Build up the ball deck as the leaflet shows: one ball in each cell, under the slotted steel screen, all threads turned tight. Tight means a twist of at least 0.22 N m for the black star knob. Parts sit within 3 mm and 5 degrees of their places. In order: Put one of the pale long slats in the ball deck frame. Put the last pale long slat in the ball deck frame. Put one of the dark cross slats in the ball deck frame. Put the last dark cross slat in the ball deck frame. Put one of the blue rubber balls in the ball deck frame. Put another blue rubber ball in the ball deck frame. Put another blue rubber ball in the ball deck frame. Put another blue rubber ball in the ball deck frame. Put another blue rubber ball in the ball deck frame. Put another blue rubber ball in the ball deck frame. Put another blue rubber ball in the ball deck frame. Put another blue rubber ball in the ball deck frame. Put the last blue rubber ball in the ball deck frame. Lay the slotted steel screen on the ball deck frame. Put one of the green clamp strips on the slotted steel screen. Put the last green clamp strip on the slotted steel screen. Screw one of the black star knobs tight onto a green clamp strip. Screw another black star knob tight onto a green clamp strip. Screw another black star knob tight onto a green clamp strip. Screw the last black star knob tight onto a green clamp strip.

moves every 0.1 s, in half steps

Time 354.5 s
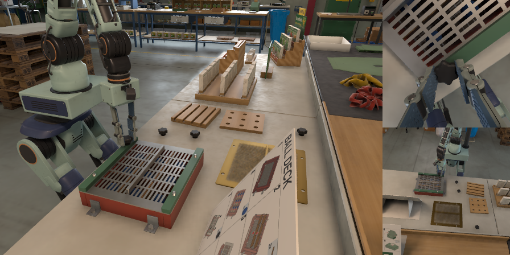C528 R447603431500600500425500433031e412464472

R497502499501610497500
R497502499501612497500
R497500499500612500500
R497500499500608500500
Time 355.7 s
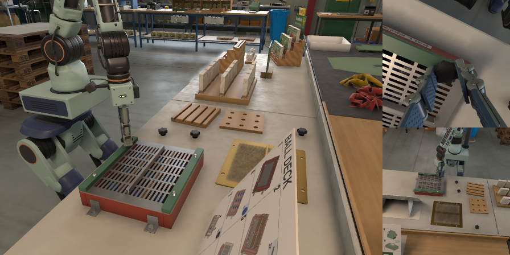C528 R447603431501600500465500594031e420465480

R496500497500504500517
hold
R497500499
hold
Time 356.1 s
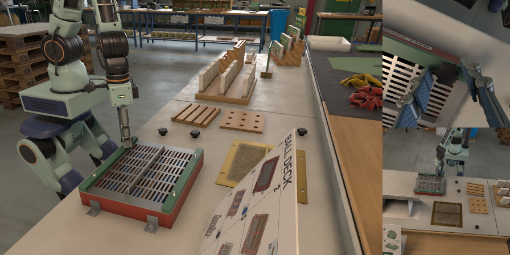C528 R446603431501600500467500594048e420465480

hold
hold
R500478500
R503454505500494500500
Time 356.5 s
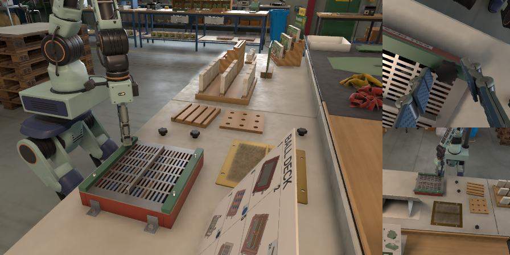C528 R446600431501600500466500594048e418465480

R515446530500468500500
R533456560500440500500
R549476587498414501500
R556496602498396501500
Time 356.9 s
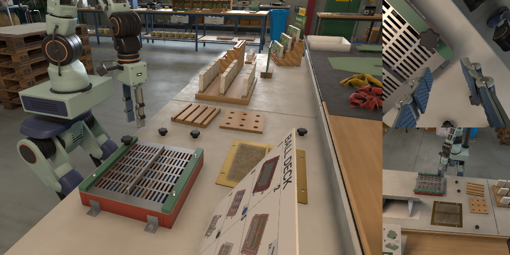C528 R454593446501600499425501566048e408460486

R561506610501388502500
R558510610501390502503
R554516601503398501500
R547524588503412501500
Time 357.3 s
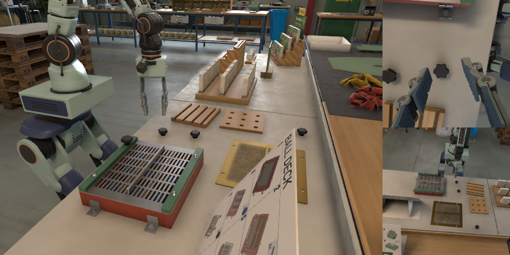C528 R467595468500600499400500492051e410461490

R532536558502442499500
R514542527502474499500
R502530508502490499500
R501512502502498499500
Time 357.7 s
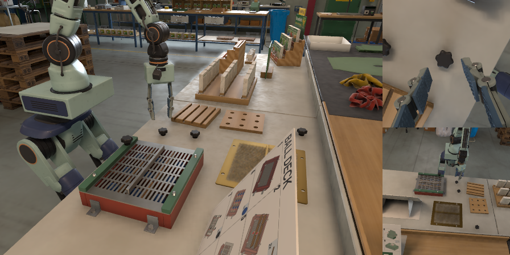C528 R470602474500600499404500471051e418464492

hold
hold
R502520499
R503542501
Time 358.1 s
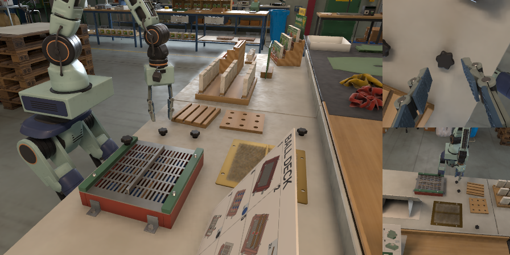C528 R470605474500600500404500472051e419464492

R503556501
R503556501
R500548500
R500538500
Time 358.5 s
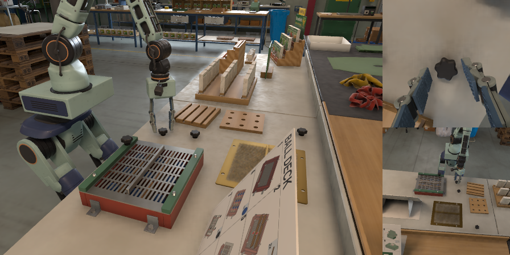C528 R471616474500600500404500472051e430470491

R500522500
hold
hold
R500498500502500499460
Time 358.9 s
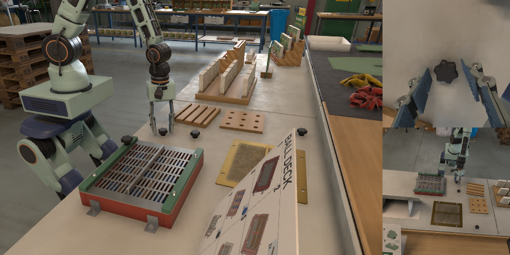C528 R471618474500600500404500472051e432471490

R500500500500500500460
R500500500500500500460
R500500500500500500460
hold
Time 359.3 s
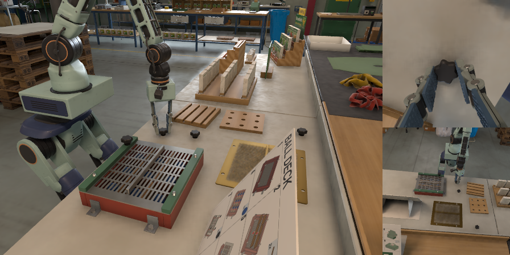C528 R471618474500600500404500472031e432471490

hold
hold
hold
R500478500
R500454500
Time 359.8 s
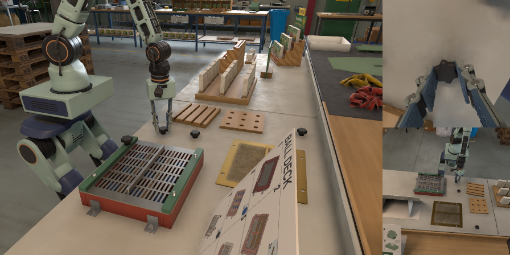C528 R471615474501600500404501472031e431470490

R500434500
R498424496500498500500
R495418485500484500500
R485424467499466503500
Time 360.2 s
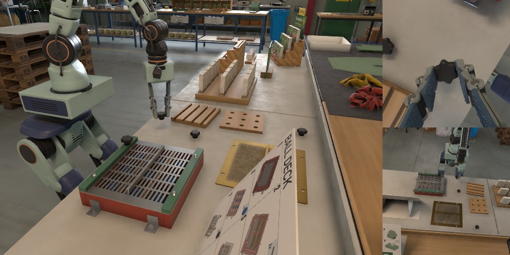C528 R470598472502600500407501464031e416463491

R472452440499438503500
R462480416499412503500
R457496407501402502500
R455500408498402501500
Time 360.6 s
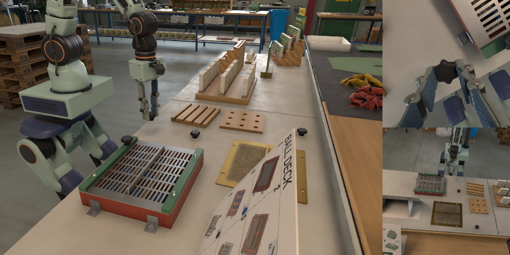C528 R461594454501600501447501415031e408461485

R455500406498398501500
R455500406498398501500
R457500407498400501500
R457500407498400501500
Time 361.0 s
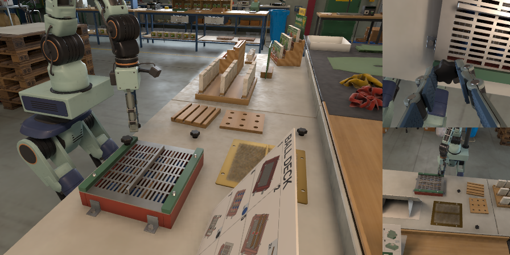C528 R451593434501600501520501402031e407461478

R456502406498398501500
R455502404497396499500
R455500406497396499500
R453500403498394501500
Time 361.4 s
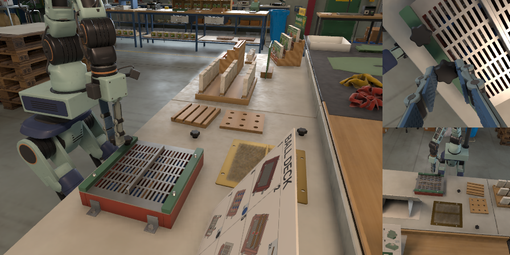C528 R441594413501600500583499445031e406463468

R457502407498402501500
R461502414497408499500e495516455
R470510437497430499500
R482522464498458501500
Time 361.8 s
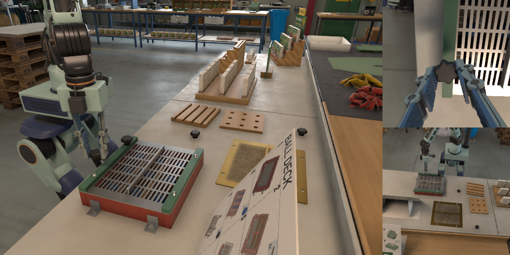C528 R433595397501600500600499500031e406467457

R492522484498480501500
hold
hold
hold
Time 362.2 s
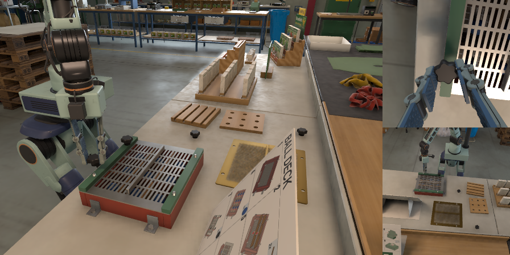C528 R433597396500600500600500506031e406468455

R499504489
R500508478
R500510473
R500510478
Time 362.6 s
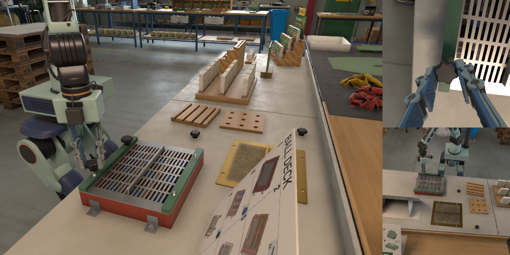C528 R433599391500600500600500506031e407470451

R501514488
R503516501
R501514506
R500510504
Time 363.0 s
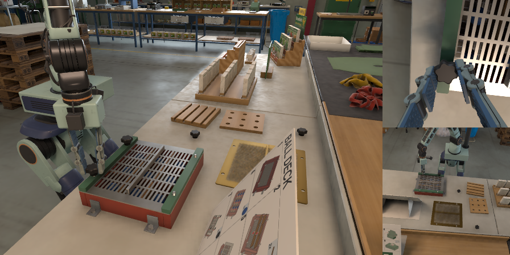C528 R433602391500600500600500506031e408471449

R500508504
hold
hold
R501508502500548500500
R502508499502598499500
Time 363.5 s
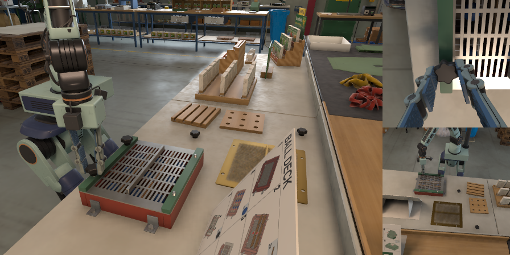C528 R433602391500600499598499482031e409471450

R502508499500618500500
R501508502500620500500
R501508502500620500500e536506513
R499508503500620500500e537508515
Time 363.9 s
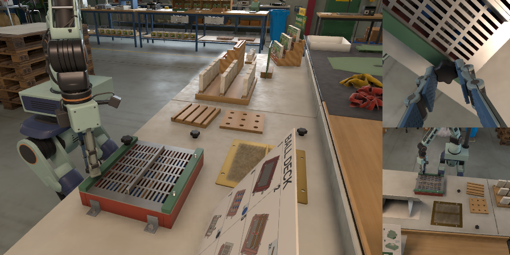C528 R433602391501600499548499412031e415472452

R498508501500620500500e533508512
R496508502500618500500e532510510
R497508499500618500500e535512511
R496508497500618500500e537514510
